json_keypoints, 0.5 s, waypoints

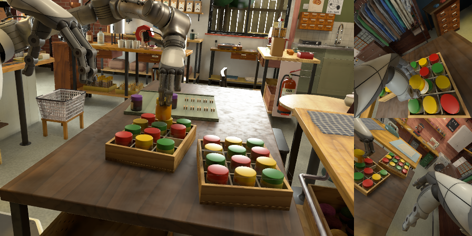R 617 -293 253, 0 0 -100, 100 0 0, 104, tips 9 -10 133, 25 112 135, 6 113 135, -11 113 131. L 750 14 141, -2 0 -100, -24 97 1, 36, tips 14 -22 134, 25 -75 135, 6 -73 135, -11 -46 60. Base. Camera 938 -800 365, -17 93 -32, 98 20 6
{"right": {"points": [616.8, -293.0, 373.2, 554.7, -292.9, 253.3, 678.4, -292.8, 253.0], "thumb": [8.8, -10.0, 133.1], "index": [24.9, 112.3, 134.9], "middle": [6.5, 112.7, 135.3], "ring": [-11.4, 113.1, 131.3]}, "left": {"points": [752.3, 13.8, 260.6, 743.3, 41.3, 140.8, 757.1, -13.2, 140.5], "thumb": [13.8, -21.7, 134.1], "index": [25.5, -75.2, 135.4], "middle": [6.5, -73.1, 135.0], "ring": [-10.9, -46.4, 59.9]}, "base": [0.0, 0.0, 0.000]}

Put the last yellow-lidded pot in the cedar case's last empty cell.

{"right": {"points": [616.6, -292.9, 373.0, 554.6, -292.8, 253.1, 678.3, -292.8, 252.9], "thumb": [8.8, -9.9, 133.1], "index": [24.9, 112.2, 134.9], "ring": [-11.4, 113.0, 131.4]}, "left": {"points": [792.0, -54.2, 254.3, 776.0, -40.4, 134.3, 807.4, -68.7, 134.3], "thumb": [13.8, -39.7, 130.1], "index": [24.2, -65.4, 132.9], "middle": [6.1, -65.9, 133.0], "ring": [-10.8, -45.6, 60.5]}}
